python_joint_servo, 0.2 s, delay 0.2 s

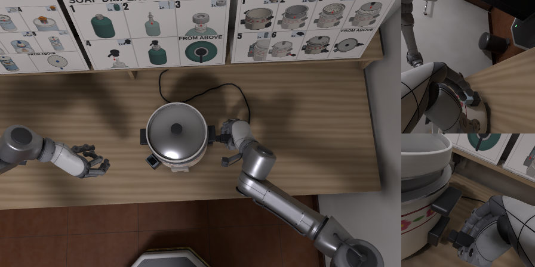R joints 49 64 -70 103 41 -40 74, 693 -278 857, 0 26 -97, 100 -1 0, 22, tips 15 31 134, 25 69 135, 7 69 135, -11 47 60. L joints 96 55 -128 88 5 48 10, 635 124 964, 37 -46 -81, 77 63 -1, 44, tips 14 -21 134, 26 -81 136, 7 -81 135, -11 -44 71. Torso joints 735. Base. Camera 467 -174 2018, 21 -2 -98, -6 -100 0
right.servo_j([0.851, 1.114, -1.222, 1.791, 0.710, -0.704, 1.291])
right.gripper.move(0.022)
right.move_thumb(0.015, 0.031, 0.134)
right.move_index(0.025, 0.069, 0.135)
right.move_middle(0.007, 0.069, 0.135)
right.move_ring(-0.011, 0.047, 0.060)
left.servo_j([1.669, 0.965, -2.226, 1.531, 0.082, 0.846, 0.170])
left.gripper.move(0.044)
left.move_thumb(0.014, -0.021, 0.134)
left.move_index(0.026, -0.081, 0.136)
left.move_middle(0.007, -0.081, 0.135)
left.move_ring(-0.011, -0.044, 0.071)
torso.move(0.735)
base.move(0.000, 0.000, 0.000)

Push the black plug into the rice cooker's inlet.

right.servo_j([0.861, 1.093, -1.228, 1.796, 0.681, -0.732, 1.285])
right.gripper.move(0.007)
right.move_thumb(0.015, 0.059, 0.123)
right.move_index(0.023, 0.055, 0.130)
right.move_middle(0.006, 0.054, 0.129)
left.move_index(0.026, -0.081, 0.135)
left.move_middle(0.007, -0.082, 0.135)
left.move_ring(-0.011, -0.044, 0.072)
